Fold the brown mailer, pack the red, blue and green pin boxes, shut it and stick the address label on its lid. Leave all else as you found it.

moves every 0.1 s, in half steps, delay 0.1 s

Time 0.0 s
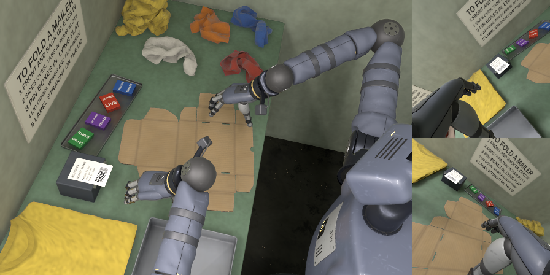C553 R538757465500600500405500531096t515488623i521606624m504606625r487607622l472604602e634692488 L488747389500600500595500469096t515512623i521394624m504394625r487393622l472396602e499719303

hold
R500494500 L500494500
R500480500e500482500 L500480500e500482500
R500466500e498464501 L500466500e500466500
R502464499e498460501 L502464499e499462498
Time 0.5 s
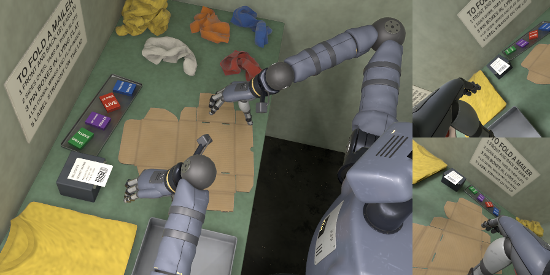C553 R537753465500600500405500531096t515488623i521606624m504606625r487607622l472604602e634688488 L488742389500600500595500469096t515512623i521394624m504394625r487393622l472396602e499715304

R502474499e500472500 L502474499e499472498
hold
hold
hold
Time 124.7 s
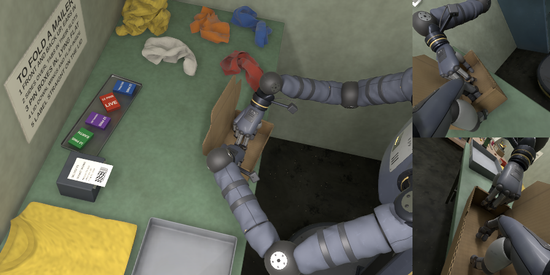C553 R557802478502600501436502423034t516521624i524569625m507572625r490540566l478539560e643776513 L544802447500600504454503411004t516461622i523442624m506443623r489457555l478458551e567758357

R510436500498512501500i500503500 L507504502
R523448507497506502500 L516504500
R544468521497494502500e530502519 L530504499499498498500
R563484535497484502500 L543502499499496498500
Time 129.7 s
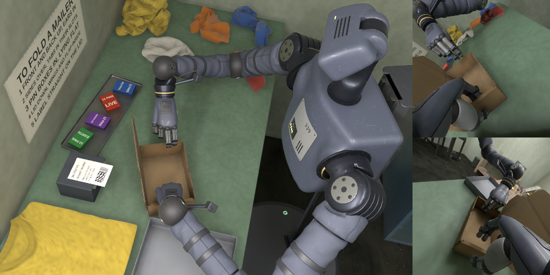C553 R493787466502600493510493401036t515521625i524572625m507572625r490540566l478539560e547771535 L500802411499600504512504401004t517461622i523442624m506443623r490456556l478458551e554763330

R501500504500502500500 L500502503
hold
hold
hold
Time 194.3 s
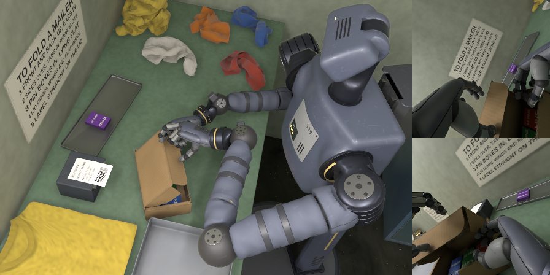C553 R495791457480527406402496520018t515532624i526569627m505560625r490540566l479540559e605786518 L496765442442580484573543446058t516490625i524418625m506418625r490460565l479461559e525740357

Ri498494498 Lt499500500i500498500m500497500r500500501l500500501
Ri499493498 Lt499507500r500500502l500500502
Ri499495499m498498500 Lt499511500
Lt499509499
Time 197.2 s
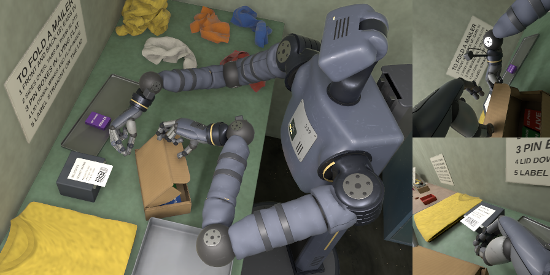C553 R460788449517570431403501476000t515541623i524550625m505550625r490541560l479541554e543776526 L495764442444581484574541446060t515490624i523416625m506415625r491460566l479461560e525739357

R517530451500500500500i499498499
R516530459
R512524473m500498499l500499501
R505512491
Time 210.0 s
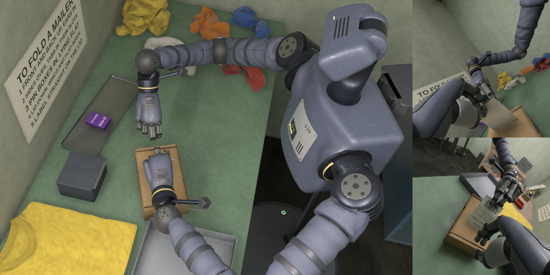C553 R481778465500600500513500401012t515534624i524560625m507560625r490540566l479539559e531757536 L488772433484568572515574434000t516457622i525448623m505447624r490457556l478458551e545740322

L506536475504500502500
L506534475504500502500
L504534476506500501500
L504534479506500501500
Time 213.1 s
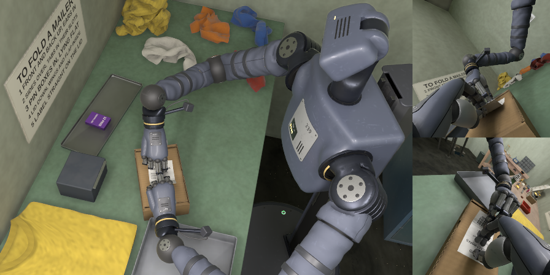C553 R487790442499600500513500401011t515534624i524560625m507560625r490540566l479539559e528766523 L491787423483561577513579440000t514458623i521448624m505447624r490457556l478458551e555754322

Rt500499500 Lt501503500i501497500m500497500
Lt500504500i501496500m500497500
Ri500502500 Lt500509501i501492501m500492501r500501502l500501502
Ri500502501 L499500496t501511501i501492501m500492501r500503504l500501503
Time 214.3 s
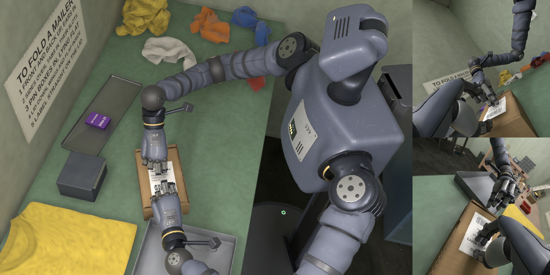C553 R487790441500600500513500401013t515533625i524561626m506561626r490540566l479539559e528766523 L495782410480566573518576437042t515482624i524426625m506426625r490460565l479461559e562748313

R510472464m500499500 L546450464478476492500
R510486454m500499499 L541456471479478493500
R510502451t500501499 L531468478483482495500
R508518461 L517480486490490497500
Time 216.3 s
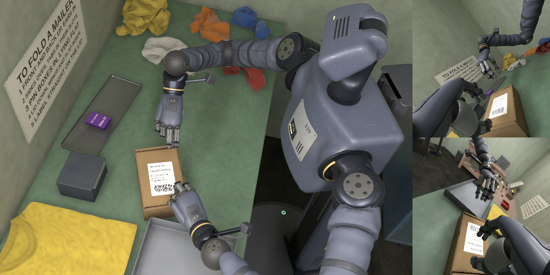C553 R498768457498599487489487402040t515519625i524574625m506575626r490540566l479539559e541760542 L505771402471579555536562430041t515481624i524426625m506425625r490460566l479461559e575726300

R506496521
R500500503
hold
hold
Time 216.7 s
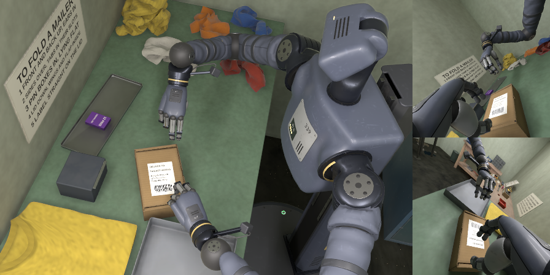C553 R498768459498599486487486402040t515519625i524574625m506575626r490540566l479539559e543759545 L505771402471579555536562430041t515481624i524426625m506425625r490460566l479461559e575726300

hold
hold
R500502503
hold
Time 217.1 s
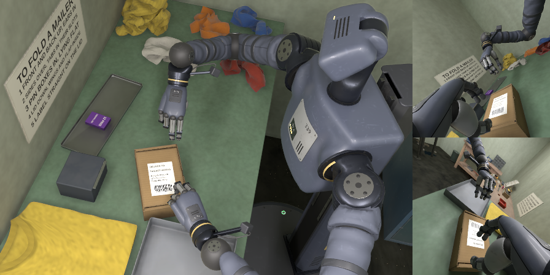C553 R498768459498599486487486402040t515519625i524574625m506575626r490540566l479539559e543759545 L505771402471579555536562430041t515481624i524426625m506425625r490460566l479461559e575726300

hold
hold
hold
hold
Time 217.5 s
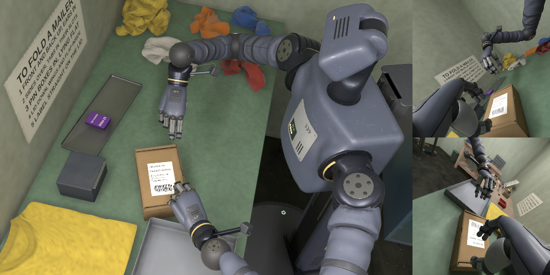C553 R498768460498599486487486402040t515519625i524574625m506575626r490540566l479539559e543759545 L505771402471579555536562430041t515481624i524426625m506425625r490460566l479461559e575726300

hold
hold
hold
hold
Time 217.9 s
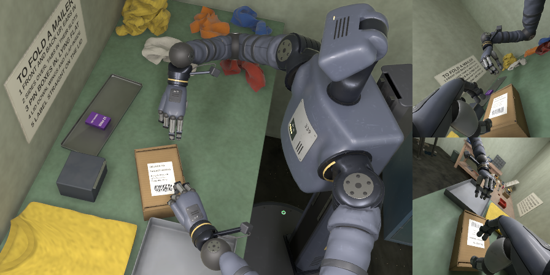C553 R498768460498599487487486402040t515519625i524574625m506575626r490540566l479539559e543759545 L505771402471579555536562430041t515481624i524426625m506425625r490460566l479461559e575726300

done
